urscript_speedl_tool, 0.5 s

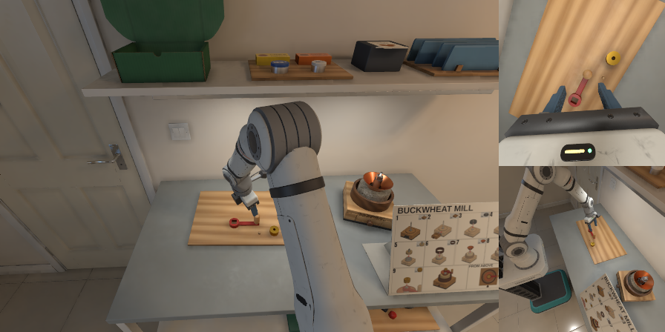R 2 656 600, 19 96 22, 52 9 -85, 62. Base. Camera 784, 0 61 79, 100 0 0

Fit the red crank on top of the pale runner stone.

speedl(in_tool([-0.124, -0.046, 0.063, -0.18, 0.05, 0.02]), a=5)
rq_move(111)
set_base([0.000, 0.000, 0.000])
